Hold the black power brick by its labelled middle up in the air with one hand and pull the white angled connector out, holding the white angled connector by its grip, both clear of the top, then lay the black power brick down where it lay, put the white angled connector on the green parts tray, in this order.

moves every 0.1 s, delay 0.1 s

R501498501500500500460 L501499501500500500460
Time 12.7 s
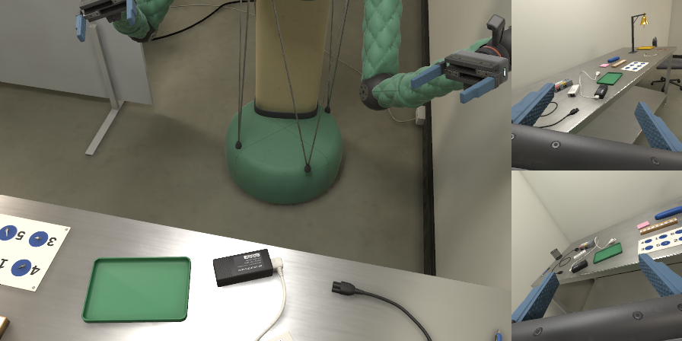C549 R416655487517507402405527485110e399741628 L586650432417507445451538579110e593738539

R503496497501500500460 L496499498497503498460
R506494490502500499460 L488501494492507496460
R508491483504501499460 L480503489488512493500
R510488477505501498462 L472505484484516490500
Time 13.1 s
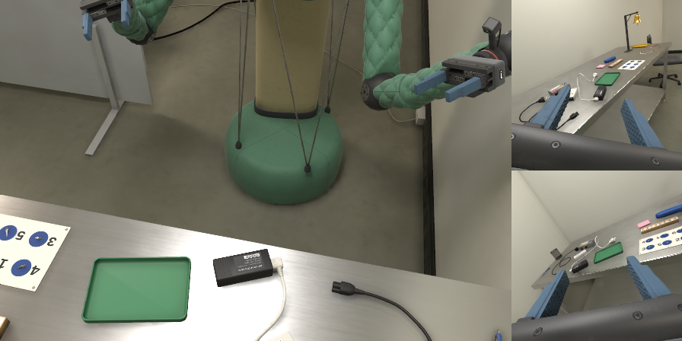C549 R417653483517509402405528486071e398741624 L582651430413507451459547579070e594737538

R512486473506501498500 L469506483481518489500
R514484470507501497500 L466506482480520488500e506480475
R514483469507501497500 L467506483480520488500e505477472
R514483469507502497500 L468506483480520488500e506475471
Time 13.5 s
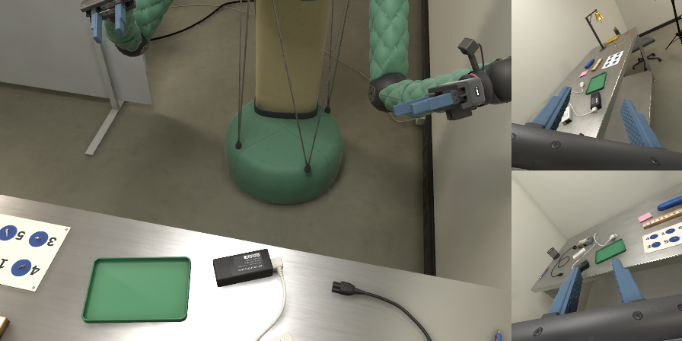C549 R422648470516518403406533491042e396737602 L567654421404513475492572568068e597730529

R515483469507502498500 L468507482480519488500e511472471
R516483468507501498500 L467507482479520487500e523467471
R515483468507501497500 L469509482479520487500e525464470
R515483469507501497500 L470510481480519488500e523460468
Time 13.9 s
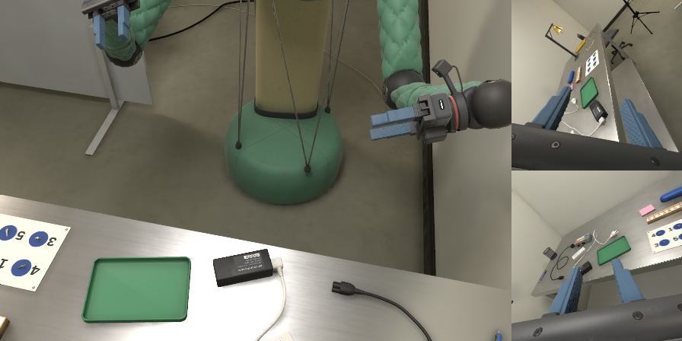C549 R429641455515528405407537497042e395729578 L552658412404528499525588540068e603718517

R515483469507501497500 L469510481480519488500e511458468
R514483469507501497500 L471509481480519487500e507454468
R515483468508501497500 L469510480479520487500e503450467
R515483469508501497500 L472511479479519487500
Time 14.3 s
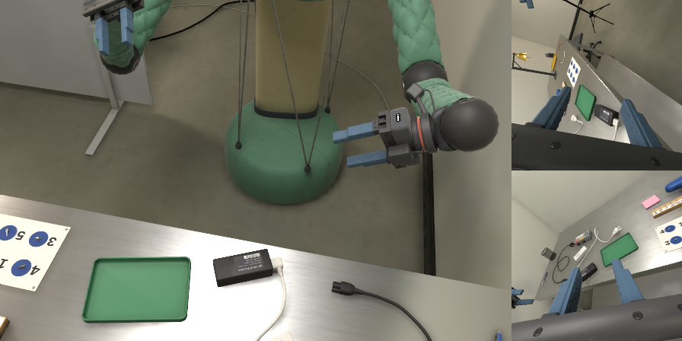C549 R435635440515538409409542503042e398719557 L538664403414548516548587501068e610701504

R515483470507501497500 L471511479479519487500
R513484472506502498500 L470511479479519487500
R512486475505501498500 L470512479479519487500
R512486478505501498500 L470512478478520487500
